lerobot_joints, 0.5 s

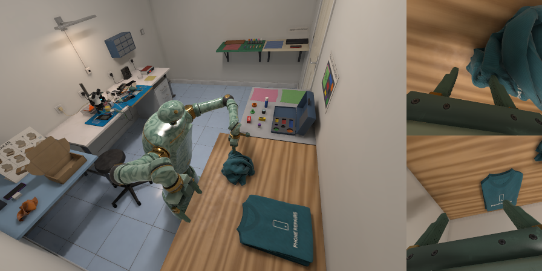R joints 12 128 23 76 160 -110 38, 490 -494 1207, 38 0 -92, -1 100 0, 110. L joints 113 34 -97 107 129 -105 105, 499 129 884, -1 1 -100, 0 -100 -1, 62. Torso joints 197. Base. Camera 742 -780 1884, -35 66 -67, 93 35 -14
{"right_j1.pos": 12.1, "right_j2.pos": 127.8, "right_j3.pos": 22.5, "right_j4.pos": 76.3, "right_j5.pos": 160.3, "right_j6.pos": -110.4, "right_j7.pos": 37.7, "right_grip.pos": 100, "left_j1.pos": 113.4, "left_j2.pos": 34.2, "left_j3.pos": -96.7, "left_j4.pos": 107.1, "left_j5.pos": 129.1, "left_j6.pos": -104.6, "left_j7.pos": 105.1, "left_grip.pos": 56, "t1.pos": 196.6, "forward.pos": 0.0, "left.pos": 0.0, "turn_left.pos": 0.0}

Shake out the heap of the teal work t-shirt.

{"right_j1.pos": 11.9, "right_j2.pos": 127.9, "right_j3.pos": 22.6, "right_j4.pos": 76.2, "right_j5.pos": 160.3, "right_j6.pos": -110.3, "right_j7.pos": 37.6, "right_grip.pos": 100, "left_j1.pos": 104.9, "left_j2.pos": 33.4, "left_j3.pos": -97.9, "left_j4.pos": 105.3, "left_j5.pos": 118.3, "left_j6.pos": -99.2, "left_j7.pos": 102.3, "left_grip.pos": 56, "t1.pos": 196.6, "forward.pos": -0.1, "left.pos": -0.1, "turn_left.pos": 0.0}
